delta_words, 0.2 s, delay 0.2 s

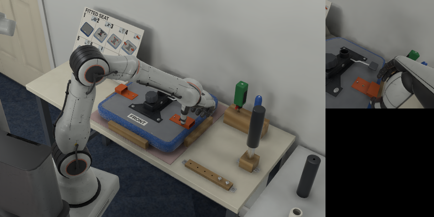R 120 1171 1371, -17 97 15, 61 -2 79, 64, tips 21 24 177, 30 108 178, 5 109 178, -18 110 173, -39 112 155. Base. Camera 1298, 0 64 77, 100 0 0

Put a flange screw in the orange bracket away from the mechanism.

R right 2 up 5 near 6 tipaway 0t500500500i500500500m500500500r500500500l500500500 B500500500
